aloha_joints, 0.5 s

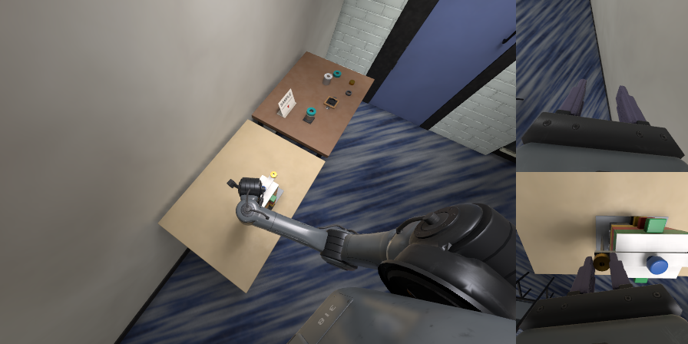R joints 3 2 -27 90 72 -94 109, 396 -167 187, 0 1 -100, 45 -89 -1, 29. L joints 92 9 113 100 27 -15 75, 305 766 418, 3 65 -76, 100 -4 0, 54. Torso joints 709. Base. Head -41 65. Camera 206 -39 1020, 32 -27 -91, -65 -76 0
[1.607, 0.161, 1.976, 1.739, 0.476, -0.254, 1.317, 0.57, 0.053, 0.031, -0.472, 1.566, 1.249, -1.635, 1.900, 0.30, 0.709, 0.000, 0.000, 0.000, -0.713, 1.139]

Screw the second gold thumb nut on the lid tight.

[1.607, 0.160, 1.976, 1.739, 0.476, -0.253, 1.317, 0.57, 0.048, 0.031, -0.468, 1.572, 1.227, -1.632, 1.987, 0.43, 0.709, 0.000, 0.000, 0.000, -0.712, 1.139]
